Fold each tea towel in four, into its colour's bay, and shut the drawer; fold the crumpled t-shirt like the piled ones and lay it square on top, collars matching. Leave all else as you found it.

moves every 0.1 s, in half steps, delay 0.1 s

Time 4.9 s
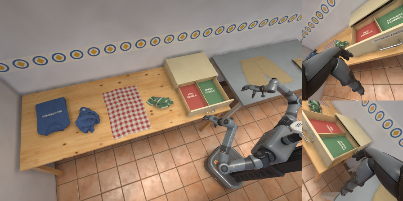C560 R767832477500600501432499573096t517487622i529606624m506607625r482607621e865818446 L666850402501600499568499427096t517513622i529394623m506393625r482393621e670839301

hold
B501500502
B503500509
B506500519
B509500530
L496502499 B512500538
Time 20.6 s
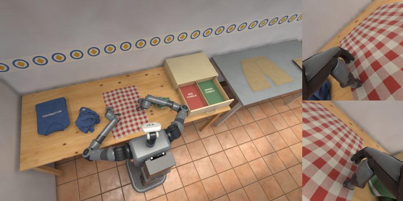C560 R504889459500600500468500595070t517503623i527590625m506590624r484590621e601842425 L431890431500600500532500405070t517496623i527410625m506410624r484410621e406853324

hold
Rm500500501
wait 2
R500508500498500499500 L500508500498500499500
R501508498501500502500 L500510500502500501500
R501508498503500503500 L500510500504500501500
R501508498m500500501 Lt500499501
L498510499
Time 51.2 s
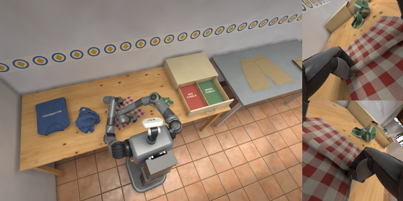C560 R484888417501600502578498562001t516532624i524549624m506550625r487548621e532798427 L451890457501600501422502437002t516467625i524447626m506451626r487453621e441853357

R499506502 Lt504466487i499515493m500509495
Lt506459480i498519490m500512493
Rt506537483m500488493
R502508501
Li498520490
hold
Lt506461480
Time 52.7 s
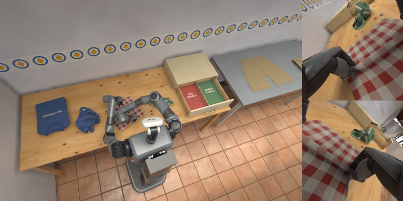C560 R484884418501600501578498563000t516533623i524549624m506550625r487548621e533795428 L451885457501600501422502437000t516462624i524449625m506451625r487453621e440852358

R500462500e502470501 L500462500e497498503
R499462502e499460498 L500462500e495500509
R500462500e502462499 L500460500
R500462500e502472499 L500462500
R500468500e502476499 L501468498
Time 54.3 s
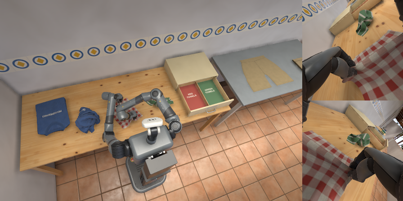C560 R483872418501600501578498563000t516533623i524549624m506550625r487548621e534783428 L451873456501600501422501437000t516462624i524449625m506451625r487453621e438851360

R501530498 L500530500
R502532501 L500530500
R500532500 L498530499
R501530498 L498530499
R501530498 L500530500
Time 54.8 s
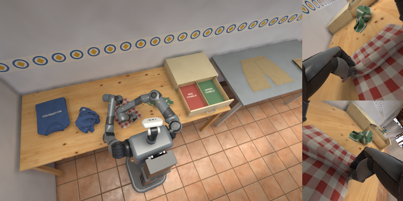C560 R483880417501600501578498562000t516533623i524549624m506550625r487548621e532788427 L451881456501600501422501437000t516462624i524449625m506451625r487453621e439852359

R500530500 L500532500
R500530500 L500530500
R501526498 L500524500
R502520499 L500518500
R502512499 L500510500
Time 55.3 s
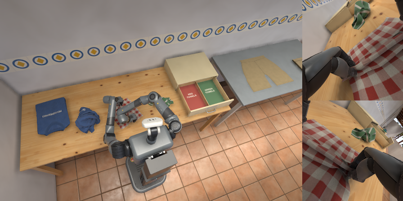C560 R483887417501600501578498563000t516533623i524549624m506550625r487548621e530793426 L451889456501600501422501437000t516462624i524449625m506451625r487453621e440853357

hold
hold
Rt505536484r500501500 Lt506463481i498520490m500512493r500499500
Rt503522492i499493497m500501498r499510502 L498504501t504478491i500506497m500499498r499490502
Rt501492501i502522503m500525502r498527503 Lt501511500i502479502m500473502r498472503
Rt501470501i504542502m500535501r497538501 Lt501535500i503463501m500464501r497462501
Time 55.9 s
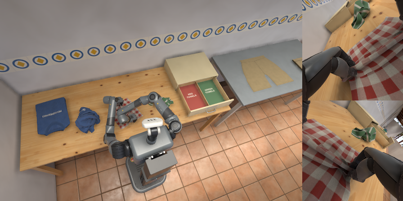C560 R483888417501600502578498563001t516534623i524550625m506553625r487553622e530794426 L451889456501600501422502437000t516461624i524448625m506448625r487448622e440854357

Rt501463500i504543499m500538499r497535498 L499504502t501542499i503465500m500461498r497462498
R499504502t501467498i503533496m500525497 Lt501536498i503469497r498477497
Rt500487498i502520494m500511498 Lt501523496i502477495m500489498r499490498
Ri501512495 Lt500514497i502483496r500498499
Ri501507497 Li500496500m500500501
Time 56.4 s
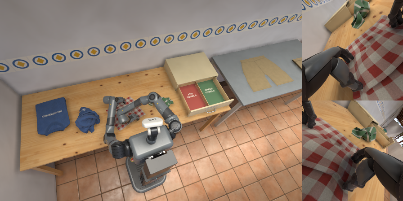C560 R483889417501600501578498563081t517499623i528598623m506593624r483592621e530794426 L451890456501600501422501437084t518505622i528402623m506407624r483407621e440854357

R500500500i500502499m500499500 Lt500501499i499507502
Rt500501500i500498501 L500502500t500491502i499512503m500502500r500505500
Ri500495502 Lt500484504i499512502m500503500r501506500
Ri499494502 Lt500480503i499511501m500505500
Ri499493502 Lt500484502r500503500
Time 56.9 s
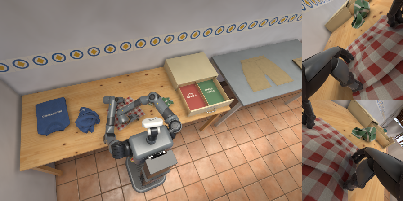C560 R484889417501600501578498563080t517500623i529600622m506593624r483593621e530794426 L451890456501600501422502437075t517501623i528410625m506408625r484412621e440854357

Rt500501500i499494502 Lt500490500r500502500
Ri499494502 Lt500496500i500503500m500503500r500504500
Lr500505500
Ri500496501 Lt500500499m500503500r500505500
Lr500504500
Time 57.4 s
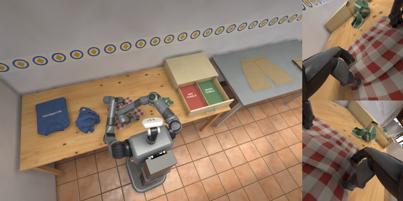C560 R483889417501600501578498563075t517501623i528592625m506592624r483593621e530794426 L451890456501600501422501437059t517491624i527416625m506413625r484417621e440854357

Ri500498501 Lm500502500r500503500
Rt500503501i500498501m500499501 Li500502500m500502500r500503500
R500488500t500508500i499494500m500494500r500495500 L500490500t501489500i499507500m500505500r500503500
R500468500t500513500i499491499m500488500r501489500 L500470500t502476497i499514498m500509498
R500450500t500512500i499492499m500488500r501489500 L500448500t503464492i498521496m500513498r500503500
R502436501t500512500i499490500m500488500r501489500 L502434499t503467490i498521495m500514497r501506500
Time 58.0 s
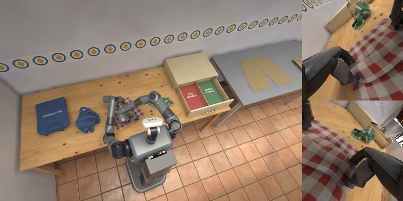C560 R483884417501600501578498562058t517510623i527584625m506584624r484586621e531792427 L451886456501600501422502437036t518476622i526426624m506421624r485422621e440853357

R501436504500494500500t500510500i499488500m500488500r501488500 L501436498500494500500t502476492i499517496m500514498r501509500
R500456506500488500500t500509500i499488500m500489500r501488500 L497456497500488500500t498516506i500495503m500499502r500504500
Rt500508500i499494500m500495500r501494499 Lm500500503r500504500
Rt500502500i500495500m500497500r500495499 Li501491503
Rt500502500
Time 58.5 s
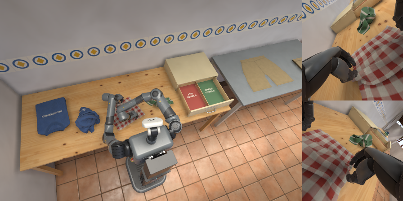C560 R484873418501600501574499567030t517524624i526570625m506570625r485571621e534784428 L450874456501600501425502433021t518470623i525434624m506430625r485430621e438852358

R499498502500498500500r500499500 L500498500500498500500t499504501i500498500m500500499r500500501
R501490511500492500500i500501500 L495490497500492500500m500499500r500499500
R502482525500486500500i500501500 L488484493500486500500t500501500
R502476540500478500500 L480478489500478500500
R502470548498472499500 L477474486500472500500
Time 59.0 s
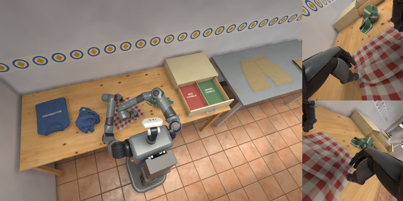C560 R484871422501600501569498572028t517524624i526569625m506569625r485569621e536782429 L449872455501600501431502428028t517476624i526431624m506431625r485431621e438852357

R501470552498470501500 L473472485500470500500
R499472551499468502500 L473474485498470501500
R497478551500468500500 L476478488498468501500
R493480550500470500500 L476482488500468500500
R492486547500470500500 L476488488500470500500
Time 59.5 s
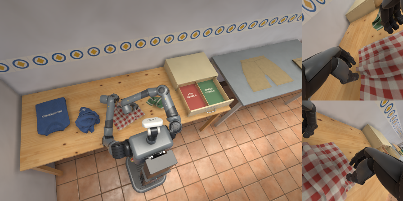C560 R483863436500600500546499589028t517524624i526569625m506569625r485569621e545774431 L442866451500600500454500411028t517475624i526431624m506431625r485430621e438855353

R490490547500470500500 L476492488500470500500
R488496546499470502500 L478496488500470500500
R483500547499468502500 L480498489500470500500
R483504547500468500500 L478502488500470500500
R481506547500470500500 L476506489500470500500
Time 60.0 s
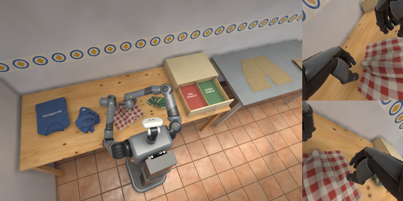C560 R480862449500600500518500598028t517524624i526569625m506569625r485569621e552771432 L436864448500600501481501402028t517475624i526431624m506431625r485430621e439858348

R479508548501470502500 L476508489500470500500
R479508548501468502500 L476508488500470500500
R481510549500468500500 L478508488499472502500
R481514547500470500500 L480512489499470502500
R480516544501470502500 L482514491500470500500
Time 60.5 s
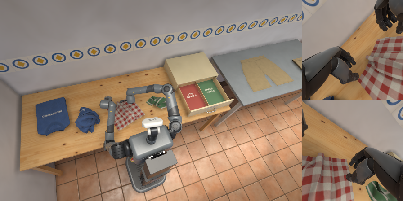C560 R475864462501600501489499599028t517524624i526569625m506569625r485569621e556774434 L429866445500600500509500400028t517475624i526431624m506431625r485430621e441860344

R479516542501470502500 L482514491500470500500
R481520539501468502500 L484516492502470501500
R482522535499468502500 L487518494502472501500
R485522531499470502500 L493522496500472500500
R485526527501472502500 L496526499500474500500e510506492
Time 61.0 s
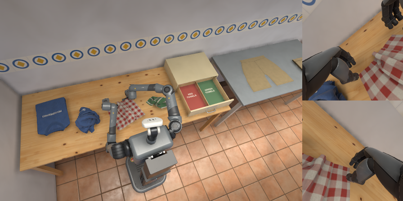C560 R470869473500600501461499592028t517524624i526569625m506569625r485569621e558780436 L425871443500600501536501407028t517475624i526431624m506431625r485430621e445863342

R486544523502478501500 L498542501500482500500e506506487
R487560517500486500500 L498558501500490500500
R491562512500492500500 L498560499
R494552509499494502500 L499550502500498500500e496504482
R499528504499496502500 L500530500e489500489
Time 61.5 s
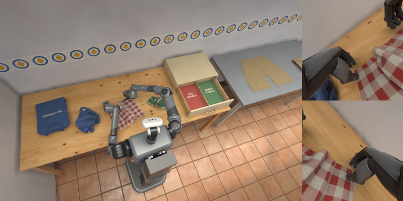C560 R466882478500600502447498585028t517524624i526569625m506569625r485569621e555790436 L424883443500600501547501412028t517475624i526431624m506431625r485430621e448865338

R500508500
hold
hold
R500502500 L502502501
R500512500 L503512503
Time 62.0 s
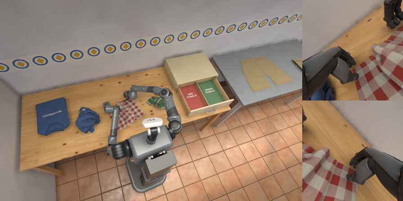C560 R466885478499600501446498584028t517524624i526569625m506569625r485569621e554793436 L424886443500600501548501412028t517475624i526431624m506431625r485430621e446865337

R500520500 L508520502
R500518500 L506518502
R500510500 L502510501
R500508500 L500506500
L500508500
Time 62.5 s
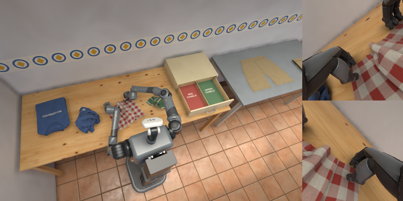C560 R466888478499600501446498584028t517524624i526569625m506569625r485569621e553795436 L425889444500600501548501412028t517475624i526431624m506431625r485430621e447865336

L500508500
L499510502
hold
L498510499
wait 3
Rt500505500i499495500m500495500r500496500 Lt500496500i500504500m500505500r500505500
L498508501
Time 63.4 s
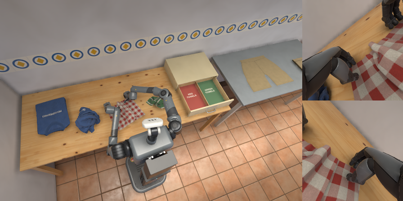C560 R466888478499600501446498584028t517525623i526569625m506569625r485569621e553795436 L425890444500600501548501412028t517475623i526431624m506431625r485430621e447865336

Ri499494500m500495500r500496500 Li500504500m500506500
R501508502t501505500i499494500m500495500r500496500 Lt500496500i500504500m500506500r500505500
Rt501505500i499494500m500495500r500496500 Lt500496500i500504500m500506500r500505500
Ri499494500m500495500r500496500 Lt500496500i500504500m500506500
Rt500505500i499494500m500495500r500495500 Lt501495500i500505500m500506500r500505500
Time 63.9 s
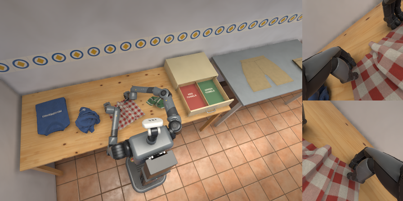C560 R466888478499600501446498584016t516529624i525560625m506561625r486563621e553795436 L425890444500600501548501412017t516472624i525437625m506439625r486438621e447865336

Rt500506500i499494500m500495500r500496500 L498510499t501495500i500505500m500506500r500505500
Rt500506500i499493500m500494500r500495500 Lt501494500i500505500m500506500r500505500
Rt500507500i499493499m500494500r500495500 Lt501494500i499505500m500506500r500505500
Rt501507500i499494499m500494500r500495500 L498510501t500493500i499506500m500506500r500505500
Rt501508499m500494499r500495500 Lt500493499i499507499m500505499r500505500
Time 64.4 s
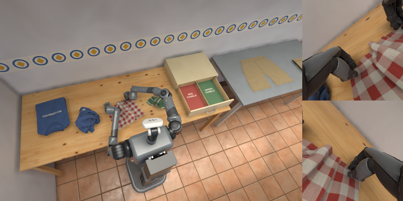C560 R466888478499600501446498584002t516534624i524552625m506553625r487556621e553795436 L425890443500600501548501412006t517468624i524443625m506448625r487445621e447865336

Rt502511497i500494498m500497498r501493500 L498510501t500497499i499508499r500505500
Rt503525490i499486494m500493496 Lt501494499r500505500
R499508504t505536482i498479489m500490494 Lt502481494i499510496m500506497
Rt506538480i498477488m500489494 Lt504468488i499515493m500510495
Ri498478489 Lt506460480i498520489m500513492
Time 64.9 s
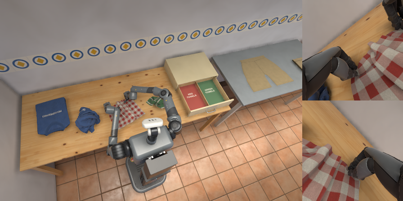C560 R466888478499600501446498584000t516537624i524549625m506550625r487548621e553795436 L425890444500600501548501412000t516466624i524450625m506450626r487452621e447865336

hold
Lt507461481m500513493
hold
Rt506537481
hold
